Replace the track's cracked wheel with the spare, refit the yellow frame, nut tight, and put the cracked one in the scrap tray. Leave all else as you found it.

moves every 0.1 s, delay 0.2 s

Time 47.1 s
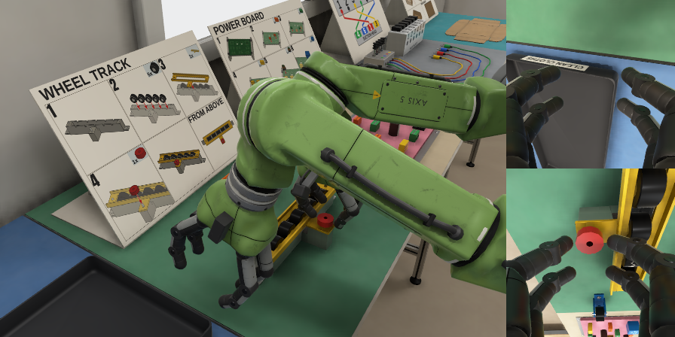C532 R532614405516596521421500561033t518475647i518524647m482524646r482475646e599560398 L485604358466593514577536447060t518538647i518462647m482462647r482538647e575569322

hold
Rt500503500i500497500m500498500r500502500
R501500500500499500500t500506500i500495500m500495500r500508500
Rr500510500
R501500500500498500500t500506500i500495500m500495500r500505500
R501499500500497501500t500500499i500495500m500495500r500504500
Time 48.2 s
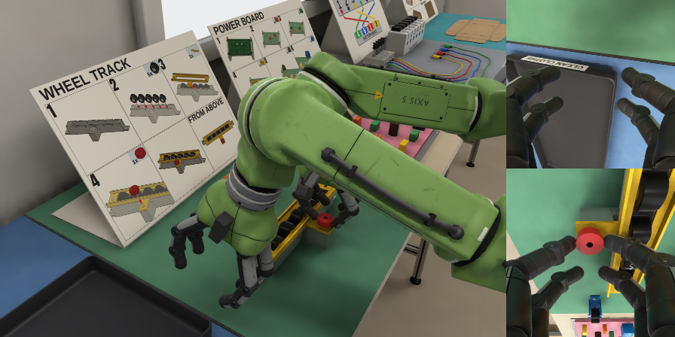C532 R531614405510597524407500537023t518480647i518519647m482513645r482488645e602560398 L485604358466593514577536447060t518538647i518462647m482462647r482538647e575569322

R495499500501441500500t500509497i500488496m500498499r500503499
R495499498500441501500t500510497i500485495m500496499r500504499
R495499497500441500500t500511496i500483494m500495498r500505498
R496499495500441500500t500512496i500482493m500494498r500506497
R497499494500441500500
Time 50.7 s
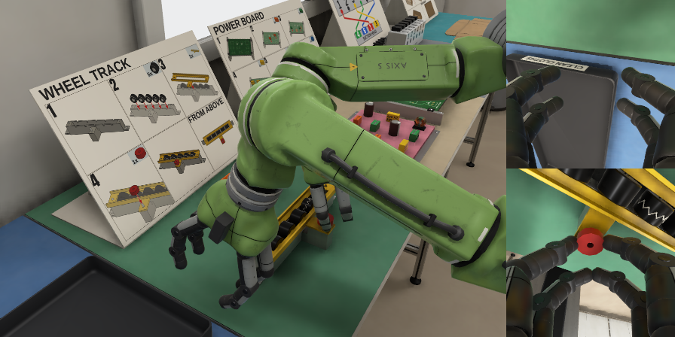C532 R533614402525597507475500597021t518481646i518519646m482508643r482495642e594542401 L485604358466593514577536447060t518538647i518462647m482462647r482538647e575569322

R500499502500484500500
hold
R501499500
hold
Rt500509497i500487495m500497498r500503498
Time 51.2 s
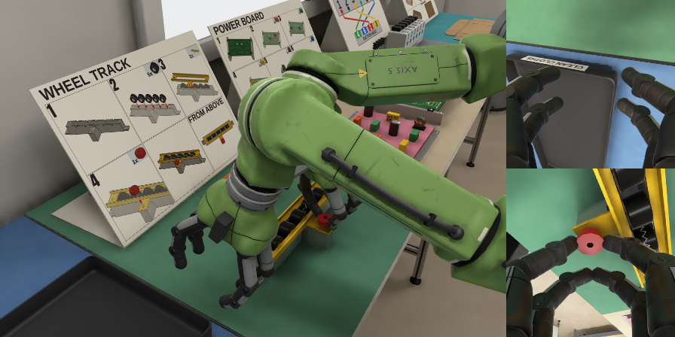C532 R533614403523596513449500586021t518481646i518519646m482508643r482495642e595541399 L485604358466593514577536447060t518538647i518462647m482462647r482538647e575569322

R501499500500501501500t500503499i500496499m500499500r500501500
R501499500500503501500t500499500i500501500m500501500r500499500
R502499499500510500500t500499500i500501500m500501500r500499500
R502498498500520500500t500498500i500502500m500502500r500498500
R502498496500536500500t500498500i500502500m500503500r500498500
R502497495500550500500t500495500i500505500m500508501r500492501
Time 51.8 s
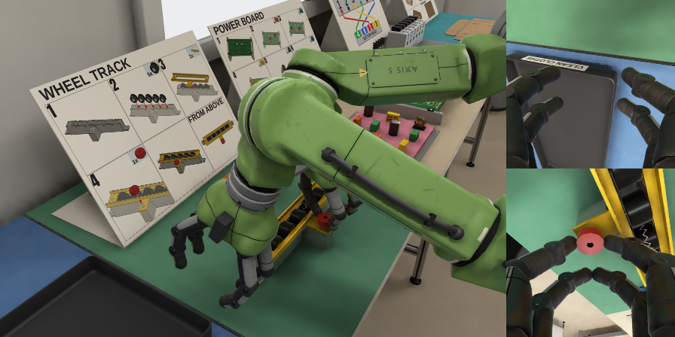C532 R533614403524597510462500593025t518480647i518521647m482509643r482493643e595541400 L485604358466593514577536447060t518538647i518462647m482462647r482538647e575569322

R501497494500558500500t500497500i500503500m500511503r500487503
R500498494500559500500m500511503r500486503
R499499495500559500500m500508503r500489503
R498500495500559501500m500505501
R497500495500559501500
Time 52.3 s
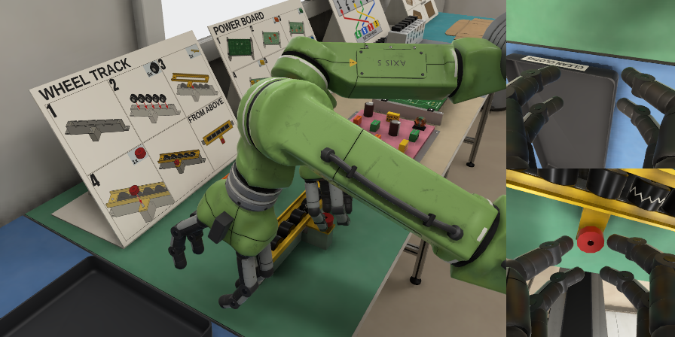C532 R533613399523597488548499588033t518476647i518524647m482520646r482481645e596547404 L485604358466593514577536447060t518538647i518462647m482462647r482538647e575569322

R496500497499559500500m500502500r500498500
R495499498499559500500
R495499500500559500500
R495499501500559500500
R495500502500559500500
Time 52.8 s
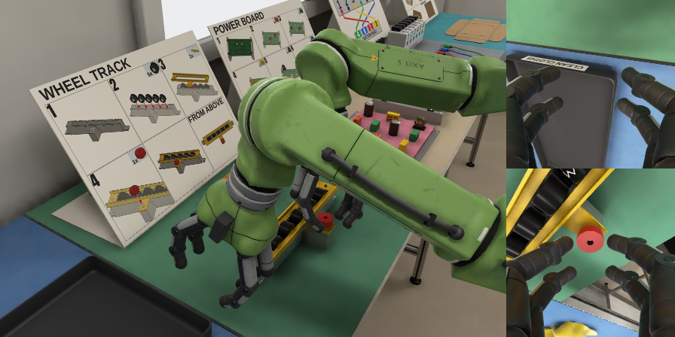C532 R529613397500597474600500500033t518476647i518524647m482524646r482476647e607558406 L485604358466593514577536447060t518538647i518462647m482462647r482538647e575569322

R496500503500559500500
R497499504500559501500
R498499505500559501500
R498499506500559500500
R500500506500560500500
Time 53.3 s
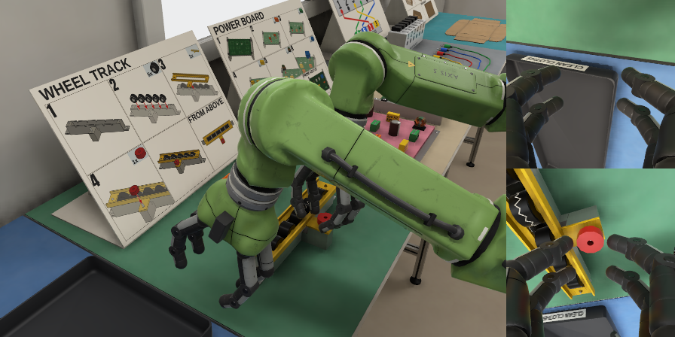C532 R526613400476597490538500408033t518476647i518524647m482524646r482476646e617565403 L485604358466593514577536447060t518538647i518462647m482462647r482538647e575569322

R501500506500559500500
R502499506500559501500
R504499505500559500500
R506499504500559500500
R506499504500559500500
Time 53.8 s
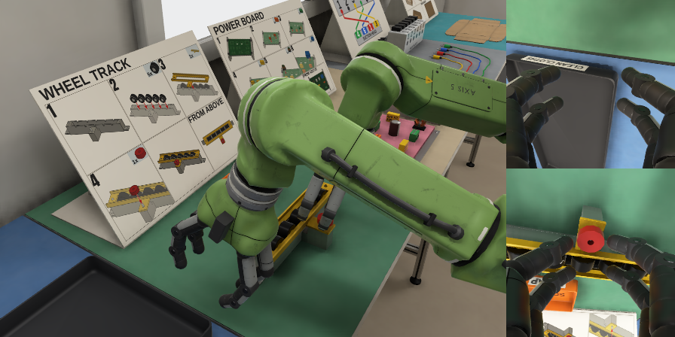C532 R526613403478597514446500416033t518476647i518524647m482524646r482476646e615565400 L485604358466593514577536447060t518538647i518462647m482462647r482538647e575569322

R506499503500559500500
R507499501500559500500
R507500499500559500500
R507501499500556500500
R506501499500544500500
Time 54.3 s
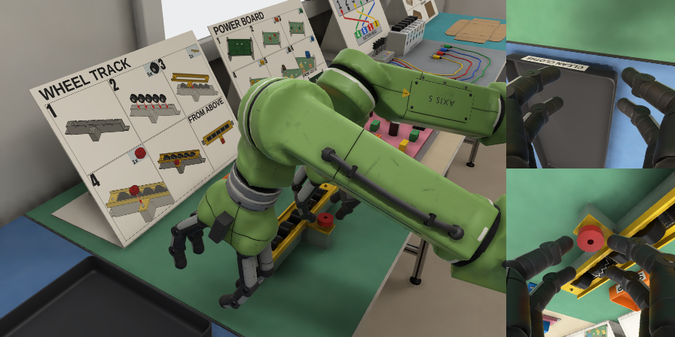C532 R530613405502597526400500508033t518476647i518524647m482524646r482476646e604562398 L485604358466593514577536447060t518538647i518462647m482462647r482538647e575569322

R504501499500530500500
R503500499500516500500
hold
hold
hold
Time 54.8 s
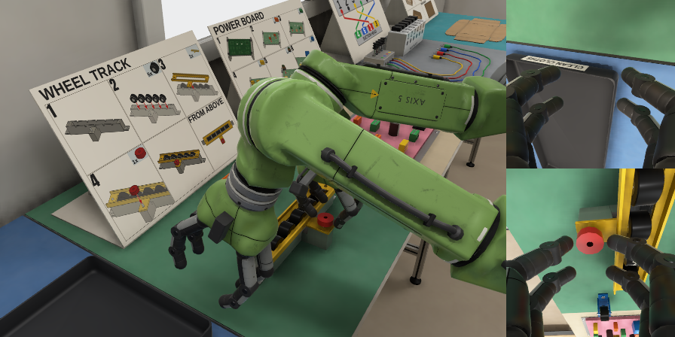C532 R532613404517596520422500563033t518476647i518524647m482524646r482476646e599560398 L485604358466593514577536447060t518538647i518462647m482462647r482538647e575569322

R501500500500499500500t500503500i500497500m500498500r500503500
R500501501500498500500t500505500i500495500m500492500r500505500
Rt500505500m500496500
R501499501500497501500t500505500i500495500m500496500r500505500
R501499501500492501500t500501500i500495500m500495500r500505500
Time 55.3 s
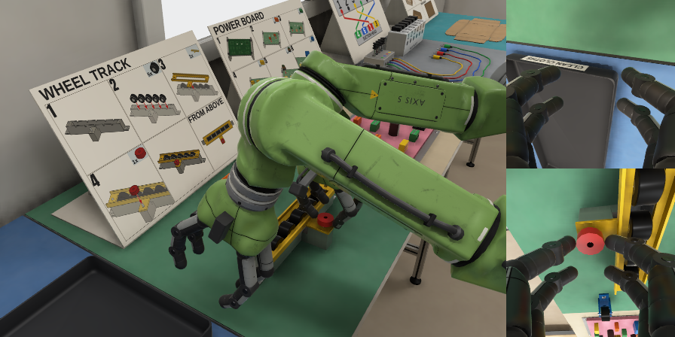C532 R532614404516596521421500561025t518479647i518520647m482519646r482480646e598560398 L485604358466593514577536447060t518538647i518462647m482462647r482538647e575569322

R500500501500485500500i500499500r500505500e504498499 Le498499500
R498500501500469500500t500505498i500495498m500497499r500503499
R496500502500453500500t500510497i500489496m500492497r500508497
R495499501500445500500t500513495i500483493m500487494r500513494
R495498500500444500500
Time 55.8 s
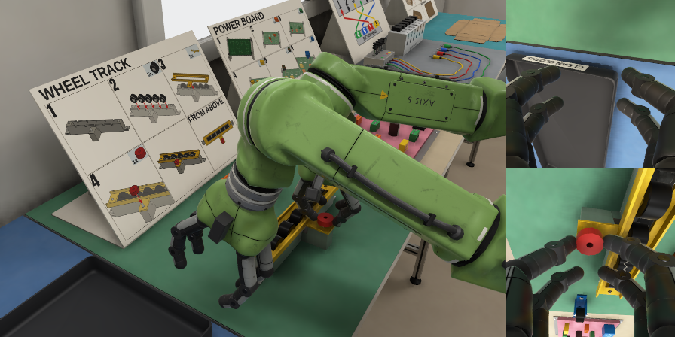C532 R530614405506597525402500522022t518481647i518519647m482514645r482486646e603561398 L485604358466593514577536447060t518538647i518462647m482462647r482538647e575569322

R495499499500444500500t500513495i500482493m500492496r500509496
R495499497500444500500m500495498r500505498
R496499496500444501500
R497499495500444501500
R498499495500443500500
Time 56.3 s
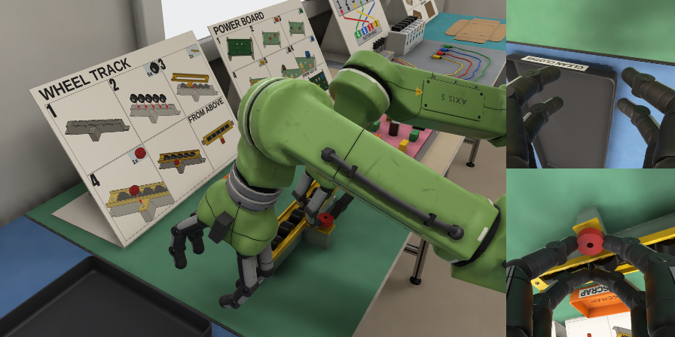C532 R526614404480597516438500421020t518482646i518518646m482506642r482494642e614565400 L485604358466593514577536447060t518538647i518462647m482462647r482538647e575569322

R499499494500443500500
R501499494500444500500
R502499494500444500500
R503499495500443500500
R504499495500443500500
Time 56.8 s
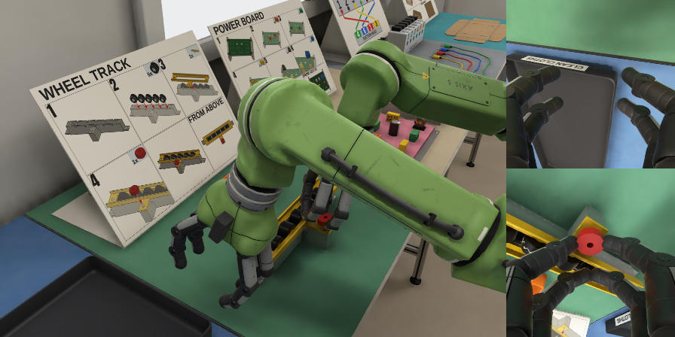C532 R526614400475597493526500403020t518482646i518518646m482506642r482494642e618565403 L485604358466593514577536447060t518538647i518462647m482462647r482538647e575569322

R505498496500444500500
R506497497500446500500
R505497498500456500500
R504497499500470500500
R503498499500484500500
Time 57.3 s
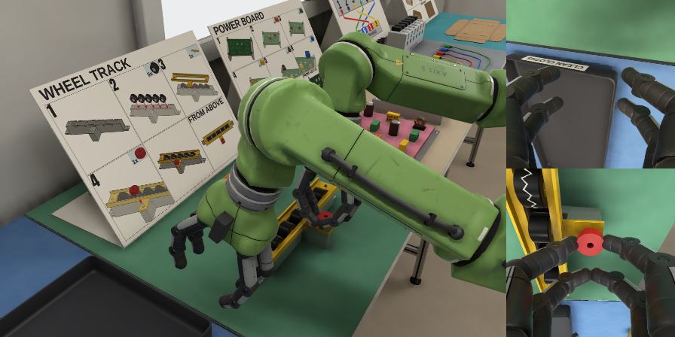C532 R528613398491597475594500465020t518482646i518518646m482506642r482494642e610560405 L485604358466593514577536447060t518538647i518462647m482462647r482538647e575569322

hold
hold
hold
R504488503500503500500
R508478507500507500500 L502499502
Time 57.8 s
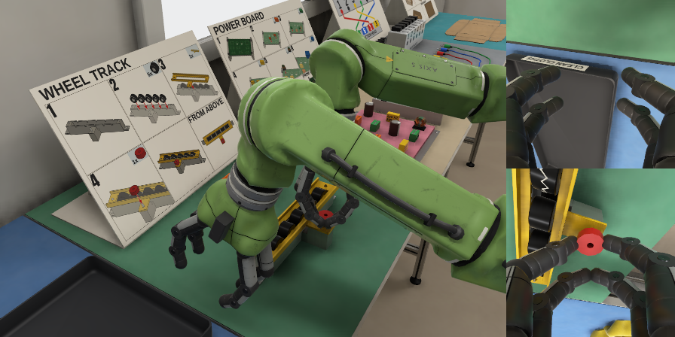C532 R529613397495597474598500479020t518482646i518518646m482506642r482494642e609559406 L485604358466593514577536447060t518538647i518462647m482462647r482538647e575569322

R520479518500516500500 L508499510499500498500
R531487529500524500500 L515499521498500496500
R537493536500532500500e541506501 L521498531497500494500e497497508
R538498538500536499500 L525497538497500492500e494493519
R538505538500538499500 L526498541496500490500
